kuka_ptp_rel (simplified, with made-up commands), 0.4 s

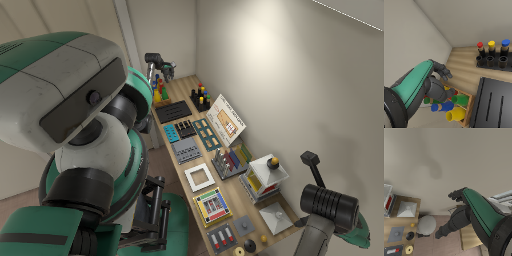R joints 113 40 -103 93 -104 68 -123, 577 -132 384, 0 0 -100, 100 0 0, 96, tips 15 -12 123, 21 106 124, 4 106 125, -13 107 122, -28 104 102. L joints -3 14 86 112 14 -88 -9, 89 696 181, 1 0 -100, -34 -94 -1, 27, tips 15 -26 124, 24 -68 126, 6 -68 125, -10 -40 65, -22 -40 59. Torso joints 362. Base. Camera 254 -248 894, -1 62 -78, 100 3 1

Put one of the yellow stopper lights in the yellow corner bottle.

R: PTP_REL {A1 0.02, A2 0.02, A3 0.00, A4 0.06, A5 -0.01, A6 0.02, A7 0.04}
L: PTP_REL {A1 4.57, A2 -4.94, A3 -12.94, A4 2.19, A5 -10.04, A6 3.03, A7 8.17}
L: GRIP(27.1)
L: SET_little({little_x 0.9, little_y 1.0, little_z 1.0})
